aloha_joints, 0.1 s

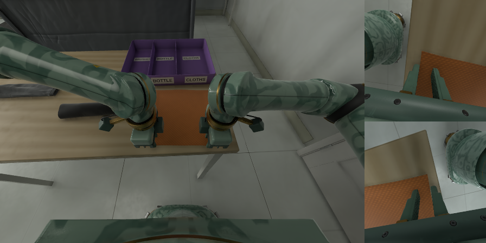R joints 92 31 -80 132 123 -123 52, 388 -90 25, 0 2 -100, -100 1 0, 24. L joints 121 30 -109 132 115 -87 36, 391 95 24, 1 0 -100, 100 0 1, 25. Torso joints 164. Base. Head 0 57. Camera 220 0 400, 54 0 -84, 0 -100 0
[2.109, 0.516, -1.904, 2.298, 2.011, -1.521, 0.626, 0.23, 1.598, 0.545, -1.395, 2.298, 2.150, -2.151, 0.902, 0.21, 0.164, 0.000, 0.000, 0.000, -0.002, 0.999]

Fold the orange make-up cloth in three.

[2.092, 0.514, -1.912, 2.297, 1.987, -1.516, 0.630, 0.23, 1.575, 0.547, -1.401, 2.294, 2.120, -2.148, 0.893, 0.21, 0.164, 0.000, 0.000, 0.000, -0.005, 0.998]
